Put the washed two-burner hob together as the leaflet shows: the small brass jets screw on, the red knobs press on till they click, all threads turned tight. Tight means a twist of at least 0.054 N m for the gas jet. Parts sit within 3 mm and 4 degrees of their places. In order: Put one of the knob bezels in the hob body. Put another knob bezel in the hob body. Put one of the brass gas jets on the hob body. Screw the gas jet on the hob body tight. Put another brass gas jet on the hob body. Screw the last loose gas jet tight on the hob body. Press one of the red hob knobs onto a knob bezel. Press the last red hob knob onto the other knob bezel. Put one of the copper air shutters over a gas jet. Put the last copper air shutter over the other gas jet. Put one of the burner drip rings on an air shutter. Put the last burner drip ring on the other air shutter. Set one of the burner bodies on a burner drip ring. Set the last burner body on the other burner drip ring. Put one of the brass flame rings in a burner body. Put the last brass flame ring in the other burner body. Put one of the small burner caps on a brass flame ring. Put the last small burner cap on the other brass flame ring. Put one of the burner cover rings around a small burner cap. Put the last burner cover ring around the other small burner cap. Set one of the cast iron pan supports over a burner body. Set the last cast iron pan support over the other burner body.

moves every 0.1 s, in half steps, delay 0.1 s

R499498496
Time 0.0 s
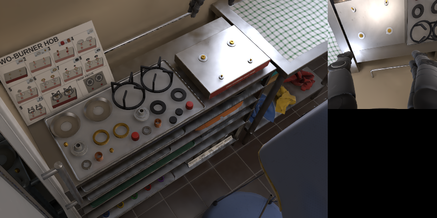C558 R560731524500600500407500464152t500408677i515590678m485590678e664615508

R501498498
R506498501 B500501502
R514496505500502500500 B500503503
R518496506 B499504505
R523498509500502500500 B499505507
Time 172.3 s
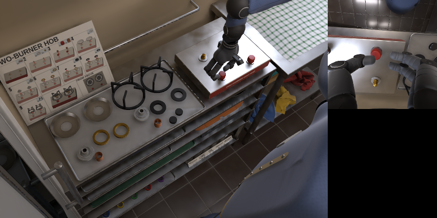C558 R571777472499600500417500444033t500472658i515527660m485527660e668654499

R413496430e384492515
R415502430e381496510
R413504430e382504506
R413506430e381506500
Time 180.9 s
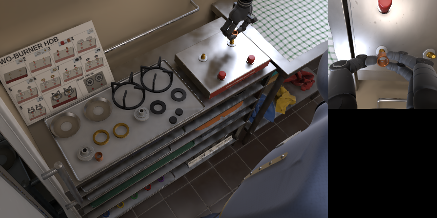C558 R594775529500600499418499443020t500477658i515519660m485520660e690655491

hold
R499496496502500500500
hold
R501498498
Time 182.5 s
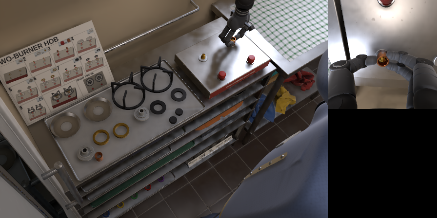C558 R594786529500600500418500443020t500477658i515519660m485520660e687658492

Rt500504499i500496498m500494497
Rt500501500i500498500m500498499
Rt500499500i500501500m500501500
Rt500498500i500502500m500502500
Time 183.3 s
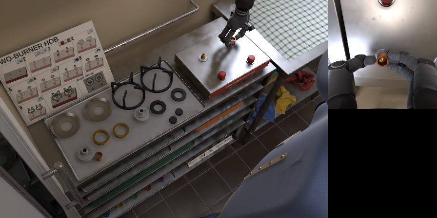C558 R594786529500600500418500443027t500473658i515522660m485523660e687658492

Rt500501500
Ri500501500m500501500
hold
hold
R501486496
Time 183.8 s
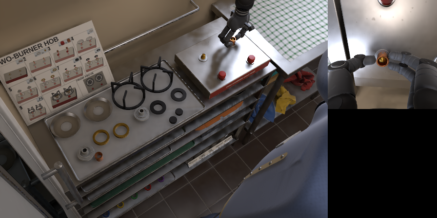C558 R594786529500600500418500443030t500473658i515526660m485526660e687658492

R499476494
R483466481
R464466463t500499500i500501500m500501500e481488507
R442474440500498500500e464484513
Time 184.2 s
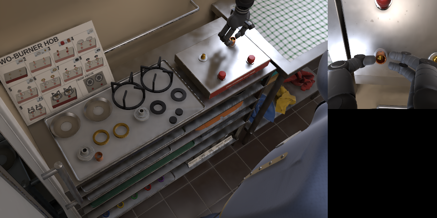C558 R592781527500600500418500443031t500472659i515526660m485526660e688657492

R424486422498494500500e445488519
R410492406498490500500t500515495e436492524
R401498396496486501500t500533491e426498524
R394500400497484503500t500538489e421496523
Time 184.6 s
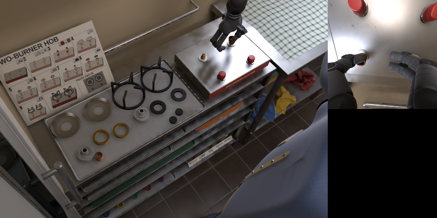C558 R579778513501600501420501440045t500459662i515526660m485527660e679654495

R413500410497484503500t500508498e428498517
R420496416499484502500t500498501e432494516
R424500415499484502500t500494503e419498515
R422500414499486502500e411500513
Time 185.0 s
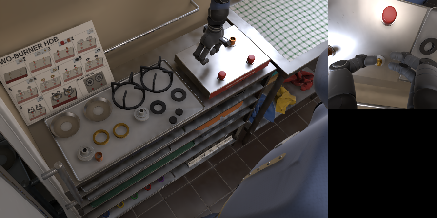C558 R560779494501600501427501431029t500475658i515526661m485527660e661652500

R416496413499486502500e404498511
R416498413498484500500e399500508
R416500415498484500500e400502503
R420500414498484500500e403504500
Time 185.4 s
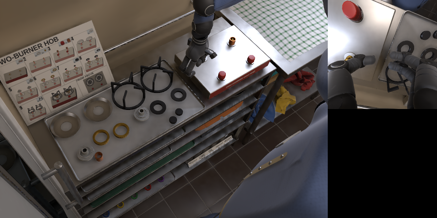C558 R543779477501600500435501424032t500472659i515526661m485527660e640651502

R420500414500486502500e401504497
R420498416500486502500e397504492
R418500415500484500500e397506490
R418502415498484500500e393508482
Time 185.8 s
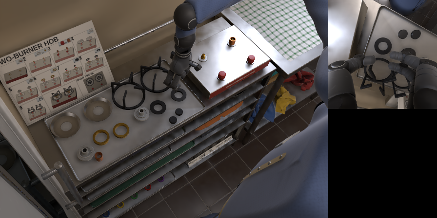C558 R526780460500600500444501417032t500472659i515526661m485527660e617651501

R418502415498486500500e394506478
R420502414500486502500e397506473
R420502416500486502500e398510469
R420502416500484500500e399512466
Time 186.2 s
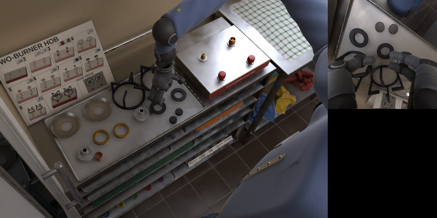C558 R508781443500600500453500412032t500472659i515526661m485527660e593651496

R418502415498484500500e400512462
R418504415500486502500e401512456
R420506416500486502500e402514450
R420506414500484502500e408514450
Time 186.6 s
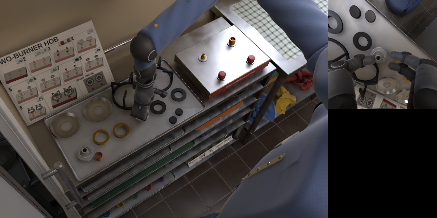C558 R491782425500600500463500407032t500472659i515526661m485527660e571653487

R418504415500484502500e406514442
R418506417500486502500e412514441
R420508416500486500500e415516438
R420508416500486500500e416516432
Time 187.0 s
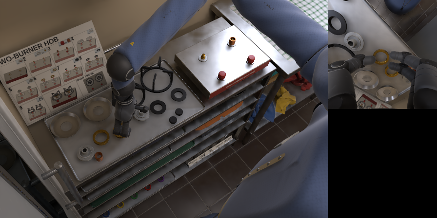C558 R474784408500600500473500404032t500472659i515526661m485527660e550655475

R418510417500484502500e419516429
R421514418500484502500e423518426
R426516421500486502500e429520427
R437518433500486502500e441520436
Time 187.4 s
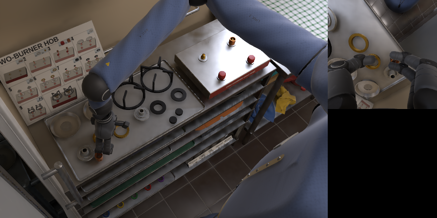C558 R457787391501600500484500401032t500472659i515526661m485527660e532658459

R455524451500486502500e460524454
R475522473499488502500e476520477
R493520489
R498508500500498502500
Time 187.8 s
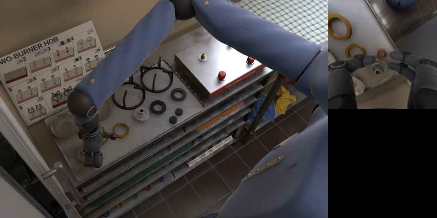C558 R449791382501600500493500400032t500472659i515526661m485527660e523662448

R502504500
hold
hold
R500510498
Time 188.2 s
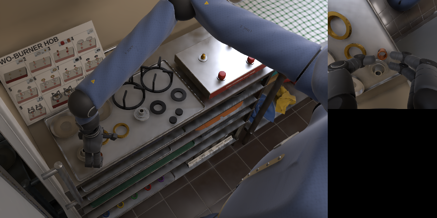C558 R449793383500600500494500400032t500472659i515526661m485527660e522662448

R500522498
R501530498
R501528498
R501524498
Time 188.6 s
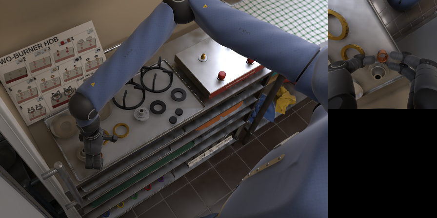C558 R449798383500600500494500400032t500472659i515526661m485527660e522665448

R500516498
R500510498
R501506498
hold
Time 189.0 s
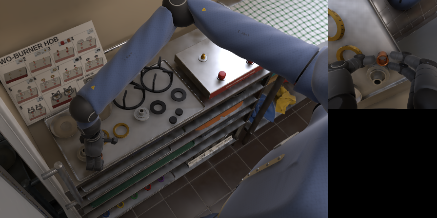C558 R448801383500600500494500400032t500472659i515526661m485527660e522668447

hold
Rt500505500i500495500m500495500
Rt500506500
Ri500494500m500495500
Rt500504500i500494500m500494500
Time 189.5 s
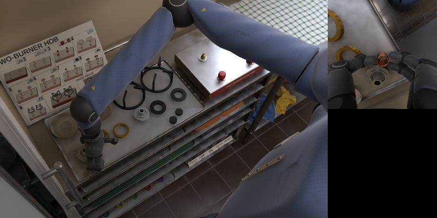C558 R449802383500600500494500400025t500475659i515523661m485523660e522669447

Rt500498500i500494500m500499500
Rt500500498i500498498m500498498
Rt500503496i500497497m500497497
Rt500505497i500499498m500497498
hold
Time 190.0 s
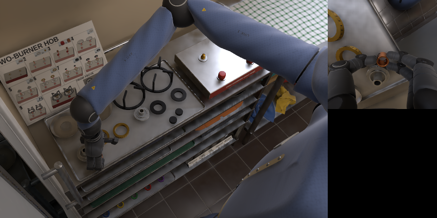C558 R449802383500600500494500400021t500476658i515519660m485520660e522669447

R500494498t500505499i500497499m500496499
R500488498
R501478498i500496499
R501472498m500495498
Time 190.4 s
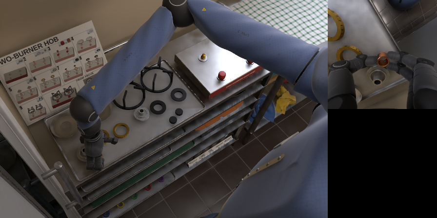C558 R448801383500600500494500400020t500478658i515520660m485521660e522668447

R500470498
R500472498t500505498i500495498m500494498
R499482496t500506498e498486499
Ri500494497m500493497
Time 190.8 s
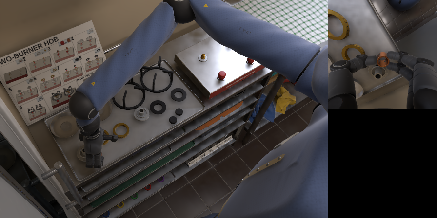C558 R449796383500600500494500400020t500478658i515520660m485521660e522665448

hold
R501498498
R501496498
R504488501500502500500
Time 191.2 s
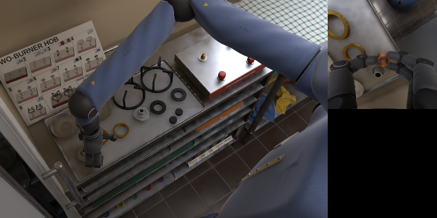C558 R448795383500600500494500400020t500478658i515519660m485521660e522664448

R507478504500504500500
R519466520500510500500
R536458539500514500500
R555458559500516500500
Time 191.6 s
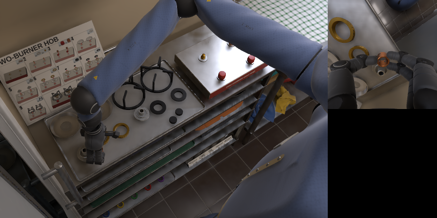C558 R451790386500600500488500401020t500478658i515519660m485521660e524662451

R566462571500516500500e566476569
R572470575500516498500e573476571
R572472579500516498500e576480568
R572476577500516498500e582486569
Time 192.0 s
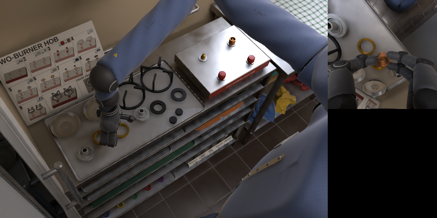C558 R465783401500600500477500403019t500478658i515519660m485521660e538656465

R572480575500516498500e583490564
R572482577500514498500e587492562
R572482579501514498500e588488557
R574484579501516498500e591490554
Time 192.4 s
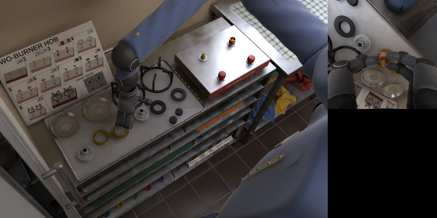C558 R480779418500600499467499406019t500478658i515519660m485521660e556653479

R574484579500516500500e596492551
R574486579500516500500e598492547
R574488579500516498500e596492541
R572486579501516498500
